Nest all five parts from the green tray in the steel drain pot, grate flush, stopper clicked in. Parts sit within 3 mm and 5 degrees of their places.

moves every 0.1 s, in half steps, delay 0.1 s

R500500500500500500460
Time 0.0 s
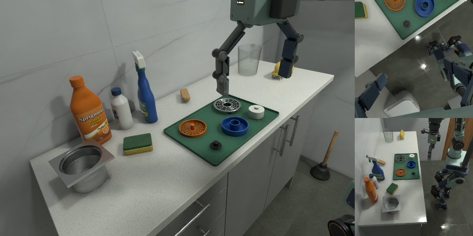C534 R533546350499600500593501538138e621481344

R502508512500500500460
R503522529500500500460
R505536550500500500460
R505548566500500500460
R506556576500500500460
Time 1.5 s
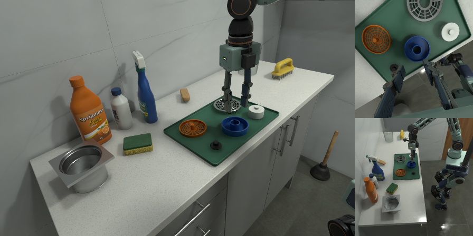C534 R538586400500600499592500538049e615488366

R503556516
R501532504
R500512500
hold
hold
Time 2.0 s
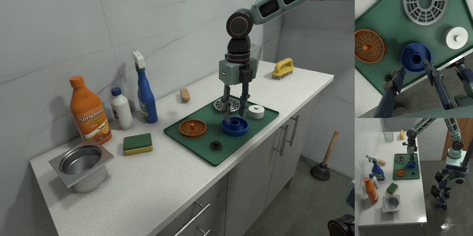C534 R538596403500600500592500538049e612491371

R505512509500498500500e503506513
R508524516
R508534516
R503538510
R500532503
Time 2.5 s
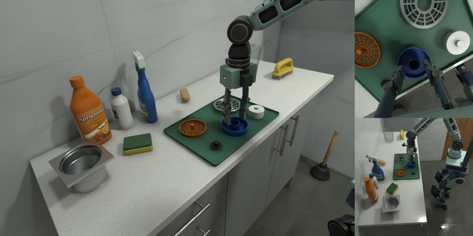C534 R540603406500600500592500539049e612493375

R500524500
R502512499
R500506500
hold
hold
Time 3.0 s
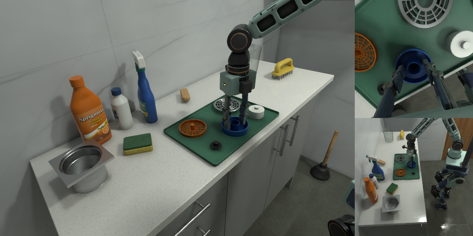C534 R540607406500600500592500539049e611494376

R500500500500500500479
hold
hold
hold
hold
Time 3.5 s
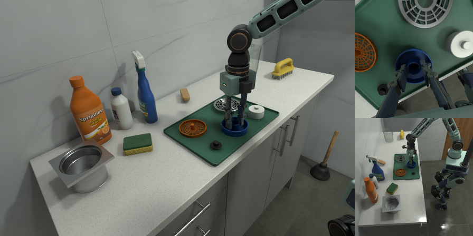C534 R540607406500600500592500539034e611494376

hold
R500500500500500500494
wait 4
R497478500
R489456496
R465446483
R438450469
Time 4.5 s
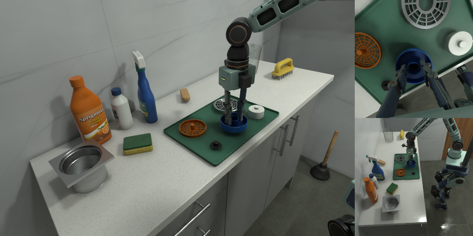C534 R536599404500600500592500539034e610493374

R422458463
R417464463
R417466463
R417466463
R417466460
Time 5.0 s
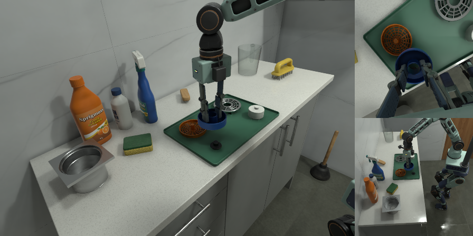C534 R514588394500600500592500539034e596499373

R416466461e438538497
R418466464e435542494
R422470466e434544487
R442488470
R463506481
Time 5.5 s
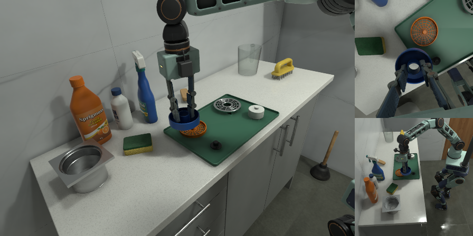C534 R494580385500600500592500539034e582508371

R485508494
R496504501
hold
hold
hold
B500502500
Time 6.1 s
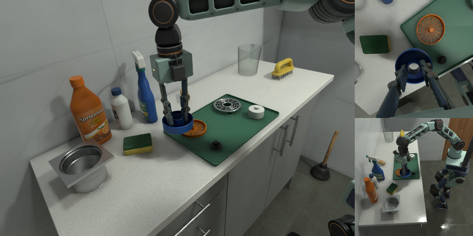C534 R491582384500600500592500539034e578511370

B500506500
B500510500
R499500498 B501514500
B501519500
B501522500
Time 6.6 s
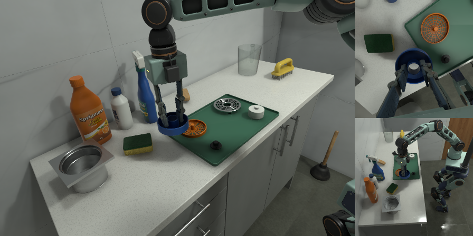C534 R485582382500600500592500539034e572511368

B501526500
B501528500
B501531500
B501533501
B501535501
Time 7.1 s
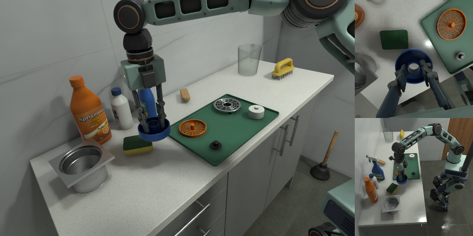C534 R470582376500600500592500539034e557511362

B501536500
B501537500
B501537500
B501537500
B501537500
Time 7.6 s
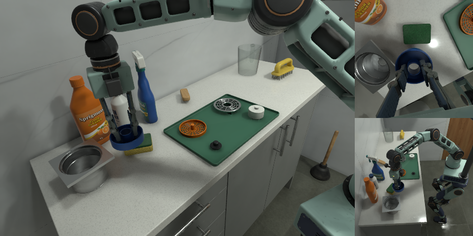C534 R453582369500600500592500539034e542511356

B502536500
B502534500
B501532500
B500530500
B501527501
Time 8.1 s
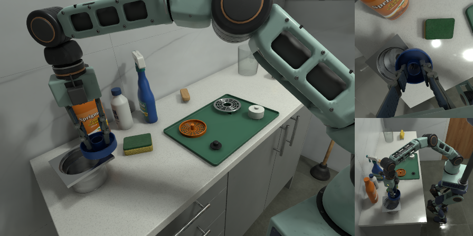C534 R435582362500600500592500539034e523511350

B501523501
B501520500
B500517500
B500513500
B500509500
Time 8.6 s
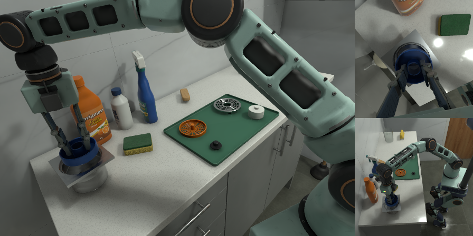C534 R423582357500600500592500539034e510511344

hold
hold
hold
hold
hold
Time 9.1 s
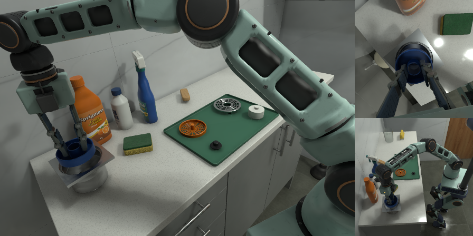C534 R423582357500600500592500539034e510511344

R501516504
R501532507
R501544507
R501546504
R501540502
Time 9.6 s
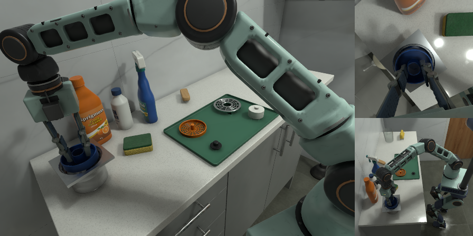C534 R423591359500600500592500539034e509513346

R500528500
R500518500
R500512500
R500506500
hold
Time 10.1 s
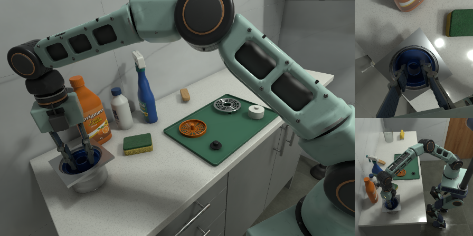C534 R423596359500600500592500539034e509513346

hold
R502516499
R502532499
R500542500
R500542500
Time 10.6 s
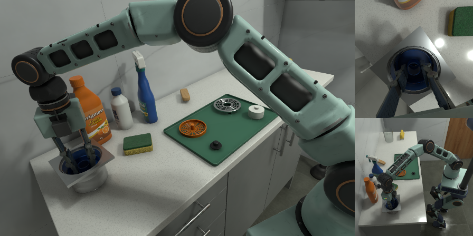C534 R423600358500600500592500539034e509514347

R499532498
R500518500
R500508500
R500504500500500500510
hold
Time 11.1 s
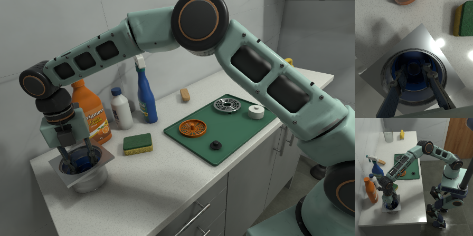C534 R423607358500600500592500539034e508516348

hold
hold
hold
hold
R500474500
R500444500
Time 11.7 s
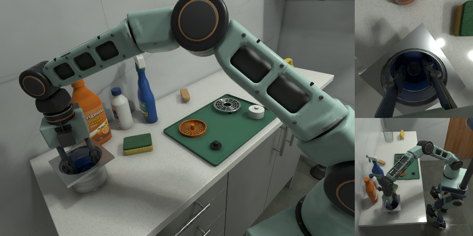C534 R423606358500600500592500539044e508516348

R500416500
R508408504500500500485
R537428516e538466505
R568454532
R588482544
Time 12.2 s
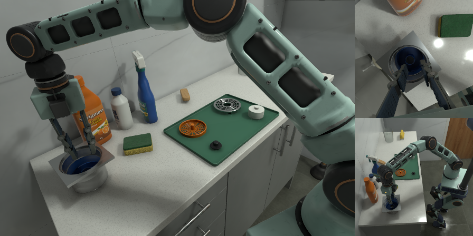C534 R428586361500600500592500539029e513509346

R594498544
R597504544
R597502544
R597502544
R598504546
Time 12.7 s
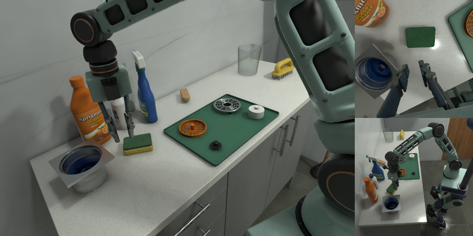C534 R457585374499600500592501539029e538493346

R596504547
R596502547
R597502544e553480485
R595504543
R598504546
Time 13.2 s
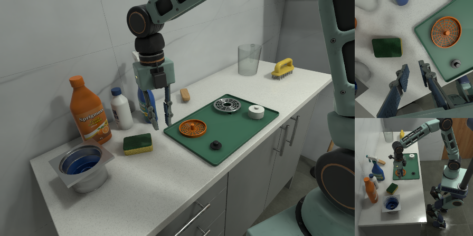C534 R482586385499600500592501539029e551488342

R595502546
R596502547
R596504547
R597504544
R597502544
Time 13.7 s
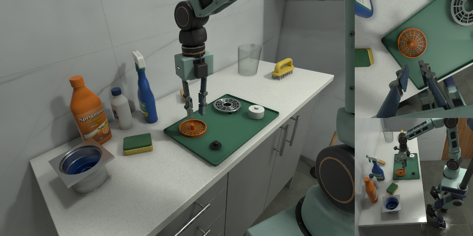C534 R509587398499600500592501539029e561484336

R598502546
R595504546
R595504546
R595504546
R595504546
